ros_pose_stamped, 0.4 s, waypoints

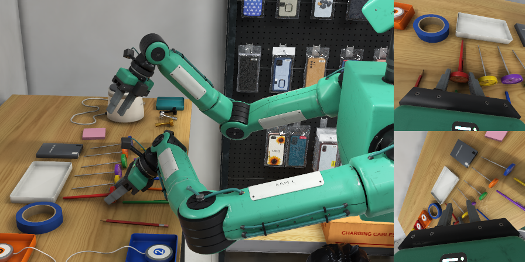R 757 -227 200, 52 12 -85, -52 -74 -42, 35. L 735 -52 26, 74 1 -68, 1 -100 -1, 43. Camera 415 1143 750, 7 -91 -40, -100 -9 2
right_pose: {position: {x: 0.7575, y: -0.2273, z: 0.2005}, orientation: {x: -0.905, y: 0.325, z: -0.231, w: 0.151}}
right_gripper: {position: 0.0346}
left_pose: {position: {x: 0.7351, y: -0.0516, z: 0.0257}, orientation: {x: -0.916, y: -0.003, z: -0.402, w: 0.006}}
left_gripper: {position: 0.0432}

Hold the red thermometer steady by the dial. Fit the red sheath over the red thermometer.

right_pose: {position: {x: 0.7577, y: -0.2279, z: 0.1997}, orientation: {x: -0.905, y: 0.324, z: -0.231, w: 0.150}}
left_pose: {position: {x: 0.7353, y: -0.0513, z: 0.0243}, orientation: {x: -0.915, y: -0.001, z: -0.404, w: 0.004}}
left_gripper: {position: 0.0333}
